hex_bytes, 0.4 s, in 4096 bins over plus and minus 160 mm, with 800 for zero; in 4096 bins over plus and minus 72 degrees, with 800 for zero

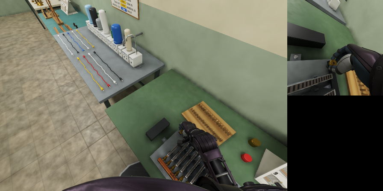R 209 606 201, -1 100 1, 2 -1 100, 17, tips 13 24 105, 20 54 106, 4 54 105, -9 36 47, -18 35 43. Base. Camera 656, 0 80 59, 100 0 0

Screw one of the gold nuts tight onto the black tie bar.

8008008008008008009CC7E87737F97F88807F880386B8038027F082B7FC80080D800800800
